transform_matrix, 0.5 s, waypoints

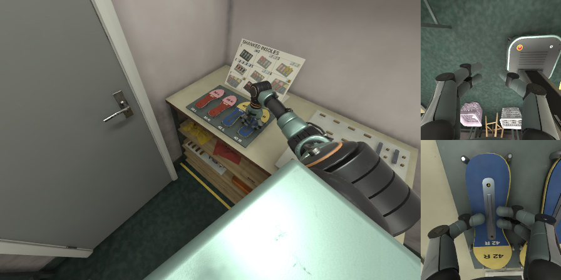R 468 -575 864, 0 0 -100, 98 19 0, 17, tips 0 -18 129, 12 16 130, -12 16 130. L 207 290 774, -3 13 -99, -11 -99 -12, 30, tips 0 24 145, 12 -23 147, -12 -23 147. Base. Head -36 52. Camera 112 -46 1512, 50 -36 -79, -59 -81 0
right matrix: -0.188 0.982 0.004 0.468 0.982 0.188 -0.001 -0.575 -0.002 0.004 -1.000 0.864; gripper: 0.017; thumb: 0.000 -0.018 0.129; index: 0.012 0.016 0.130; middle: -0.012 0.016 0.130
left matrix: 0.994 -0.108 -0.027 0.207 -0.104 -0.987 0.126 0.290 -0.041 -0.122 -0.992 0.774; gripper: 0.030; thumb: 0.000 0.024 0.145; index: 0.012 -0.023 0.147; middle: -0.012 -0.023 0.147
base: 0.000 0.000 0.000
head: -0.630 0.908

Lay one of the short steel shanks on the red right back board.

right matrix: -0.188 0.982 0.004 0.468 0.982 0.188 -0.001 -0.575 -0.001 0.004 -1.000 0.874; gripper: 0.018; index: 0.012 0.017 0.130; middle: -0.012 0.017 0.130
left matrix: 0.994 -0.108 -0.027 0.207 -0.104 -0.987 0.126 0.290 -0.040 -0.122 -0.992 0.774; index: 0.012 -0.023 0.146; middle: -0.012 -0.023 0.146
